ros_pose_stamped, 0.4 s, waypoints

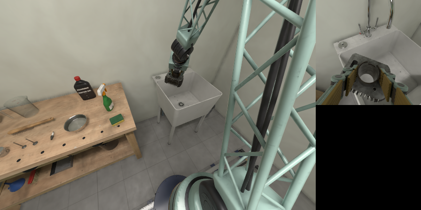R 825 8 1116, 61 -12 -79, -28 -96 -7, 58. Base. Camera 60 205 1584, 67 -4 -74, -6 -100 0
pose: {position: {x: 0.8245, y: 0.0076, z: 1.1163}, orientation: {x: 0.934, y: -0.143, z: 0.327, w: 0.015}}
gripper: {position: 0.0584}
base: {forward: 0.0000, left: 0.0000, turn_left: 0.000}

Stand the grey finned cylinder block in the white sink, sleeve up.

pose: {position: {x: 0.7912, y: -0.1084, z: 1.0550}, orientation: {x: 0.884, y: -0.361, z: 0.278, w: 0.104}}
gripper: {position: 0.0486}
base: {forward: -0.0001, left: 0.0001, turn_left: 0.000}
